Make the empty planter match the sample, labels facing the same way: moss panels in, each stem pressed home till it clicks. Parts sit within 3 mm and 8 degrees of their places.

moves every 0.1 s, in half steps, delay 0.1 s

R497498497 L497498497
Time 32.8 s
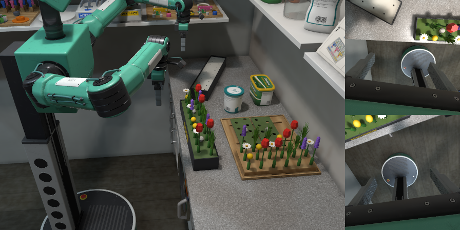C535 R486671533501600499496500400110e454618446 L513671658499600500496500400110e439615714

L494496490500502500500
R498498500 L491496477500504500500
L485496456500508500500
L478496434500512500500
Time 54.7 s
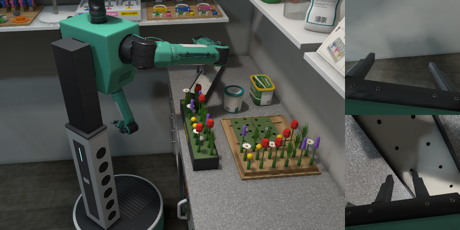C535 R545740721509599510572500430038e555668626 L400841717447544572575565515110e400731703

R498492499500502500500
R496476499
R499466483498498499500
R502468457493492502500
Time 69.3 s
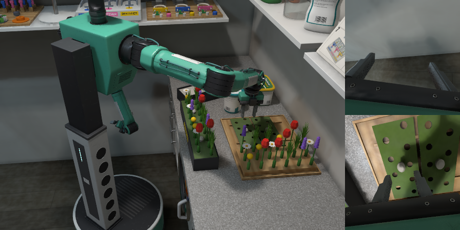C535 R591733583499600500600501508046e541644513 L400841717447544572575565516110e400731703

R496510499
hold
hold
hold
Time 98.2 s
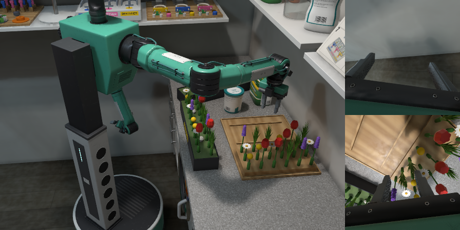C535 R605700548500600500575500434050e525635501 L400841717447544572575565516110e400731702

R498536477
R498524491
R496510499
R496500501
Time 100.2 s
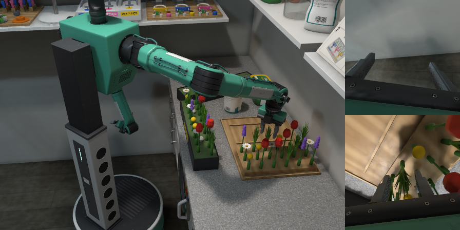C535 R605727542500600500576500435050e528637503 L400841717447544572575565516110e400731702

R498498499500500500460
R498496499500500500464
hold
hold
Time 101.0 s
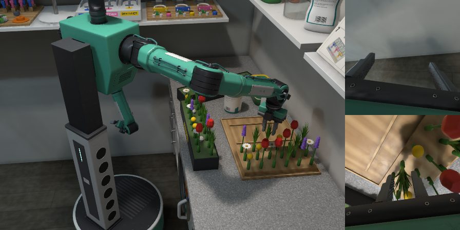C535 R605724542500600500576500435036e528636502 L400841717447544572575565516110e400731702

R470444554
R455462583500498500500
R449472596
R449474598500498500500
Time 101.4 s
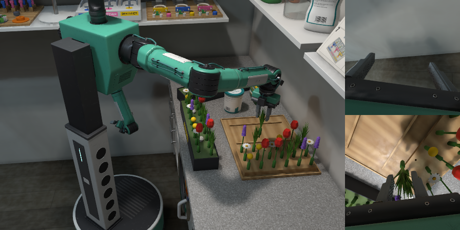C535 R599713553500600500577500436036e526636501 L400841717447544572575565516110e400731702

R447476595
R448476593500498500500
R447474595e533518524
R447474597502498501500e537522530
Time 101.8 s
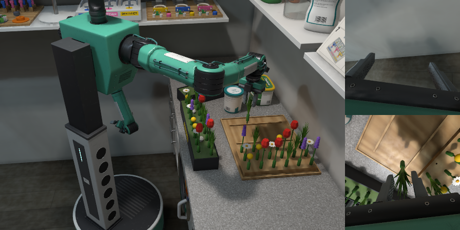C535 R587707577501600499578499437036e530637504 L400841717447544572575565516110e400731702

R449474596e543522538
R449474596500498500500
R449474596500498500500
R447474595
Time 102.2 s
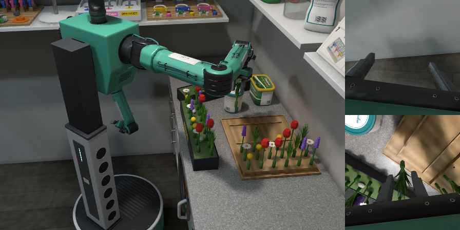C535 R576702599501600499578499438036e539641512 L400841717447544572575565516110e400731702

R448474593501498502500
R444476592
R440478591500498500500
R436478592500496500500
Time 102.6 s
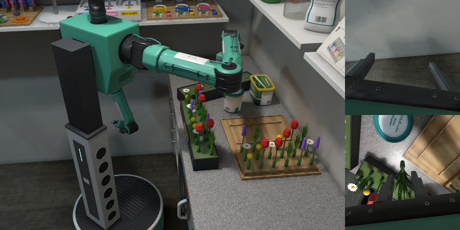C535 R566697617500600500579500439036e551646526 L400841717447544572575565516110e400731702

R431480586e546516586
R427482581e539512586
R417484576500498500500e537512596
R413488570e531512594
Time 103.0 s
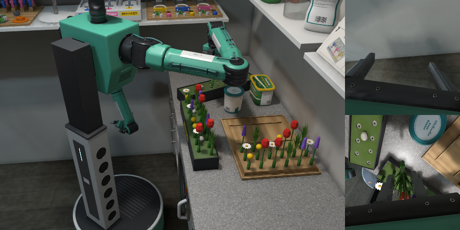C535 R550693638500600500580500440036e561650545 L400841717447544572575565516110e400731702

R409492563502498501500e525512595 Le501500498
R405500556502498501500e519512593
R410522545500498500500
R420544537500498500500
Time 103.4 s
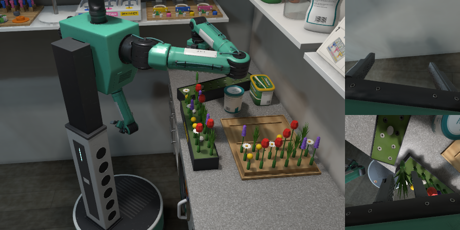C535 R530692652501600500581499441036e567653566 L400841717447545572575565515110e400731702

R445562524
R472566511
R487550500
R494530498
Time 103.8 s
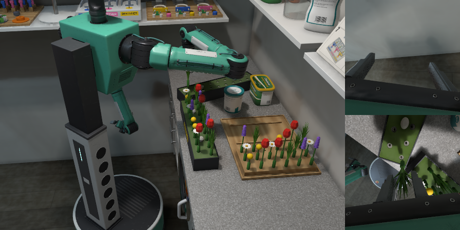C535 R520706657500600499581499442036e567660577 L400841717447544572575565515110e400731702

R498512499
hold
hold
R496498499
hold
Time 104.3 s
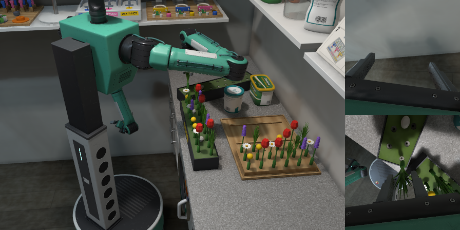C535 R520709656500600500581500442036e567662577 L400841717447544572575565516110e400731702

hold
hold
R497498497
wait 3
R497512503
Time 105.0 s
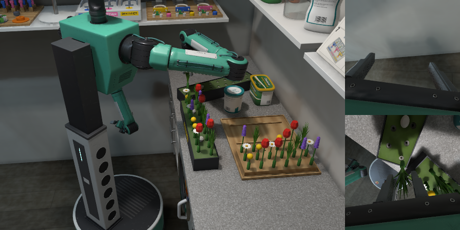C535 R520709656500600500581500442036e567662577 L400841717447544572575565516110e400731702

R494522505
R494524505
R496520501
R496520499
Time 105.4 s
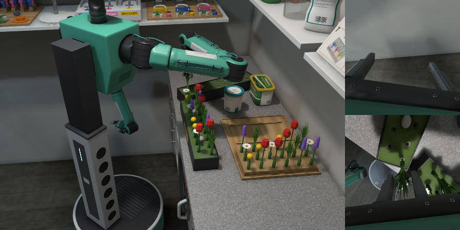C535 R520714657500600499581500442036e566664577 L400841717447544572575565515110e400731702

R498518499
R498522501
R496526499
R496528499
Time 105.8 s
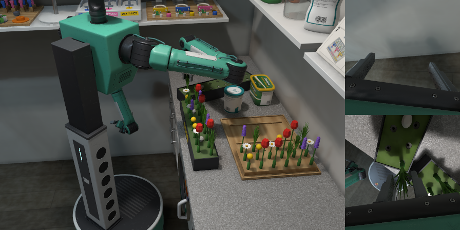C535 R520719657500600500581500442036e566666577 L400841717447544572575565516110e400731702

R496524499
R496526499
hold
hold
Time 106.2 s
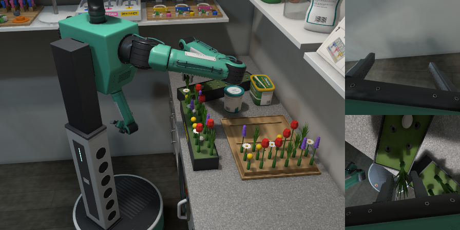C535 R520720657501600500581499442036e566667577 L400841717447544572575564516110e400731702

hold
R496508499e502496499
R496496499
R496494499
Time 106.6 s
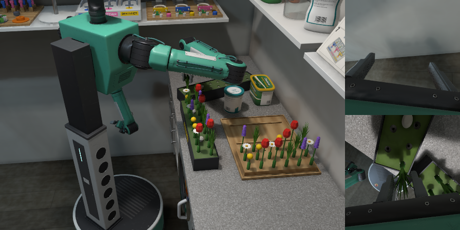C535 R520720657501600500581500442036e566666577 L400841717447544572575565515110e400731702

hold
hold
hold
R496494499500498500511
hold
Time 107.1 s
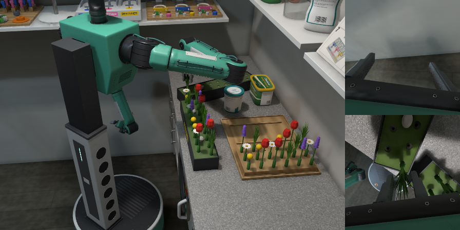C535 R520720657500600500581500442036e566666577 L400841717447544572575565516110e400731702

R496494499500500500500
hold
R498496499
R498484499
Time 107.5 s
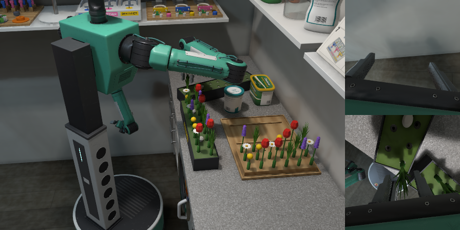C535 R520720657500600500582500442047e566666577 L400841717447544572575565516110e400731702

R498466499
R496442501
R498422499
R502406494
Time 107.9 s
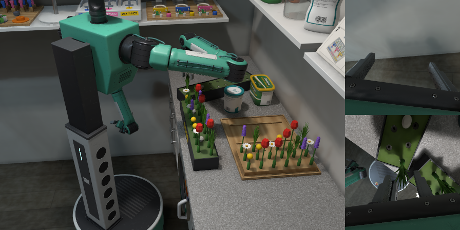C535 R520712657500600500582500442047e566663577 L400841717447544572575565516110e400731702

R509400482
R528414460
R548438437500502500500
R561468420
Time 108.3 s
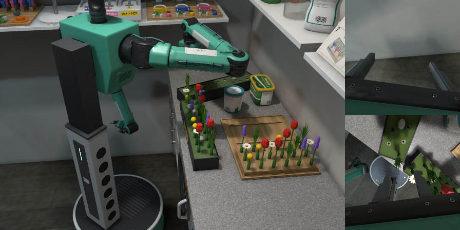C535 R523693653500600500582500442047e567655573 L400841717447544572575565515110e400731702

R564492415498502499500
R565502413498502499500
R564506415
R564506417500502500500
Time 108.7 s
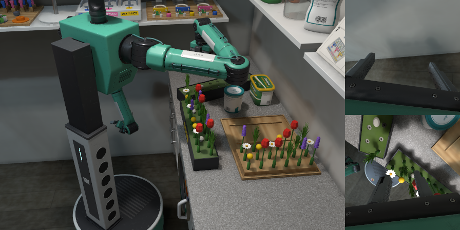C535 R538689634500600500581500441047e561650546 L400840717447544572575565516110e400731702

R564504417
R564504415498502499500
R565506413
R564506415e445480430
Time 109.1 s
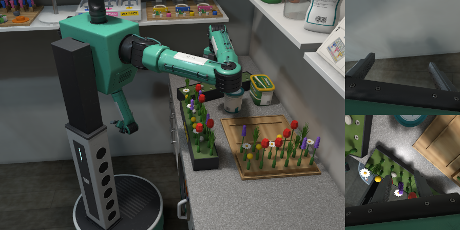C535 R553691615500600500580500440047e549645523 L400841717447544572575565516110e400731702

R563504414501502498500e445484440
R564504415501504498500e449488448
R565504413498502499496
R564504415498502499500
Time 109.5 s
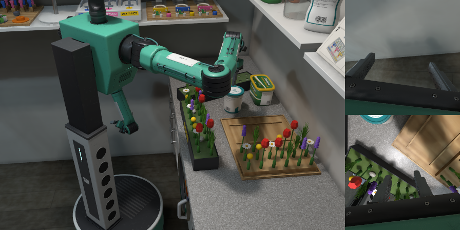C535 R568693596500600500579500439047e536641509 L400841717447544572575565516110e400731702

R564506415
R564504415501502498500
R564504415
R564504415499502498500e484498489
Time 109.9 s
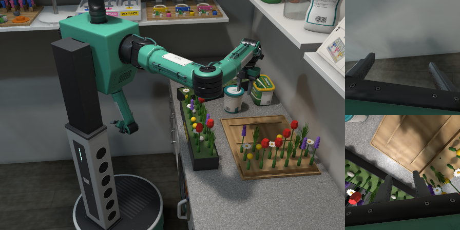C535 R583694577499600500578501438043e528638502 L400841717447544572575565516110e400731702

R564504415e492506493
R564504415
R564504415500502500500
R564506415
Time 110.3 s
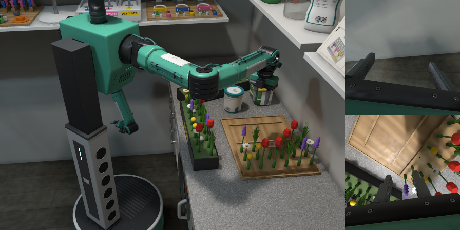C535 R598696558500600500578500437043e525638500 L400840717447544572575565516110e400731702

R566506417499502498500
R564508417499502498500
R560514422
R545532440
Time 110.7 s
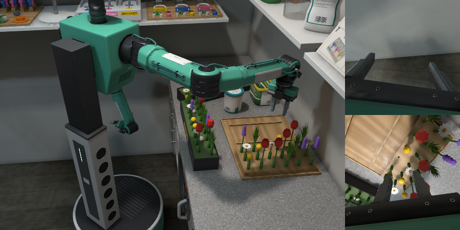C535 R611697541500600500577500436043e528638502 L400841717447544572575565516110e400731702

R527546464498502499500
R511540482
R501526496
R498510499501500498500
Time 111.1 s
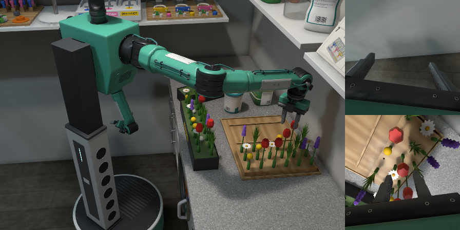C535 R621706529499600500576500435043e532639505 L400841717447544572575565516110e400731702

R496500501
hold
hold
hold
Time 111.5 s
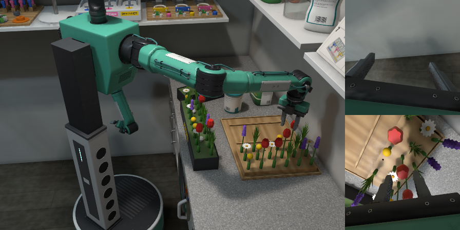C535 R621708529500600500576500435043e532639505 L400841717447544572575565516110e400731702

hold
R498496501
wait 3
R494512498e502510501
R493528496
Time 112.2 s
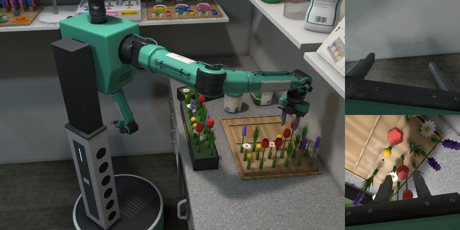C535 R621708529500600500576500435043e532639505 L400841717447544572575565516110e400731702

R495540496
R497542497
R496534499
R496522499
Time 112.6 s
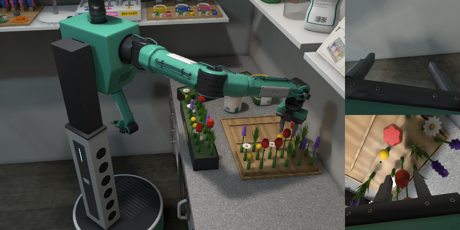C535 R620717529500600500576500435043e533640506 L400841717447544572575565516110e400731702

R498508501
hold
hold
R496498499500500500460
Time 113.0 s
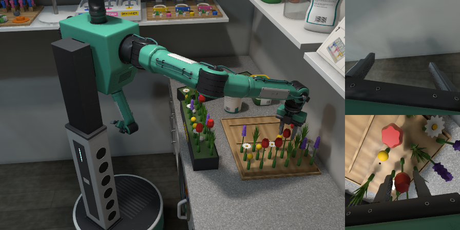C535 R620720529500600500576500435043e533640506 L400841717447544572575565516110e400731702

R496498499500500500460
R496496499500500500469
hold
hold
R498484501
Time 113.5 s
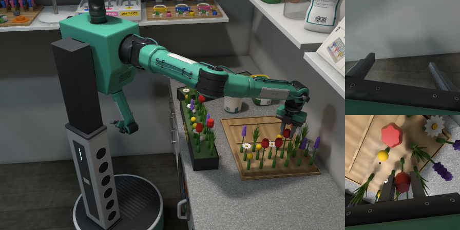C535 R620720529500600500576500435030e533640506 L400841717447544572575565516110e400731702

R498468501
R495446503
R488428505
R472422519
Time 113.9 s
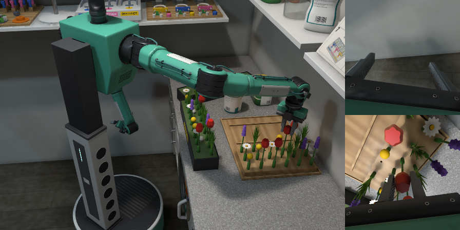C535 R620715529500600500576500435031e532640505 L400841717447544572575565516110e400731702

R451428538
R436452554e471492479
R425478566e469498478
R426488576
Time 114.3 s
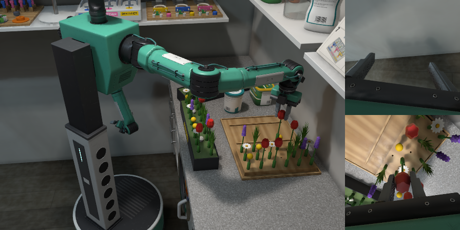C535 R611699537501600500576499435030e526637501 L400841717447544572575565516110e400731702

R433488580
R441486587
R448480591500498500500
R457476596
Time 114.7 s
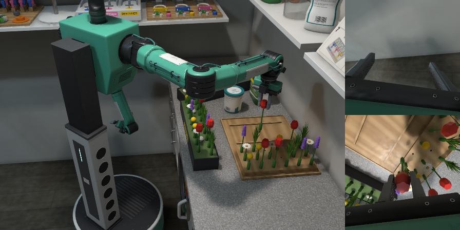C535 R597696554500600500576499435030e523636499 L400841717447544572575565516110e400731702

R463472598502498501500
R469470599e548522535
R472468598
R474468597500498500500
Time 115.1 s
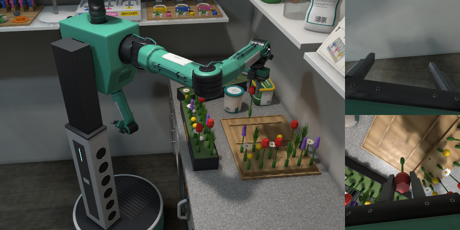C535 R589691576500600500577499436030e530639504 L400841717447544572575565516110e400731702

R472470598
R472468596500498500500
R472468596502496501500
R473470599
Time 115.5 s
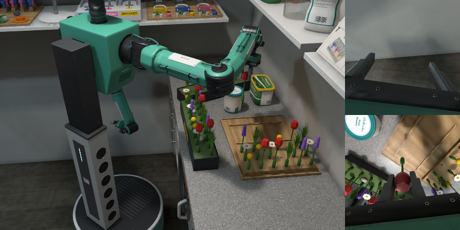C535 R584684597501600499578499437030e543642515 L400841717447544572575565516110e400731702

R473472598500498500500
R477476600
R479482602500498500500
R481490603
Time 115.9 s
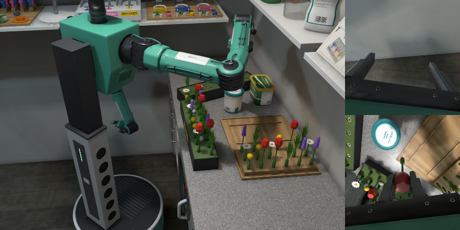C535 R579678619500600500579499439030e555647533 L400841717447544572575565516110e400731702

R484496604e539510595
R488504605500498500500e534506599
R491510602
R496518601502498499500
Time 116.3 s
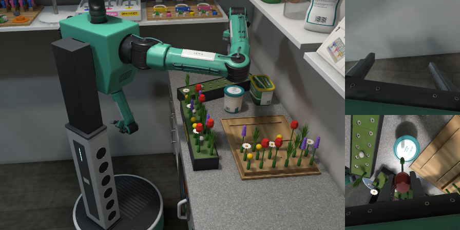C535 R577677640500600499580500439030e564649555 L400841717447544572575565516110e400731702

R498522599502496499500
R501528596
R504536595
R507544592501498498500
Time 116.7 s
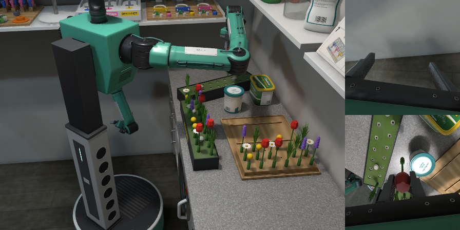C535 R577683665500600499581500441030e568652576 L400841717447544572575565515110e400731702

R508552581
R504556557e494516548
R499556531
R499542510
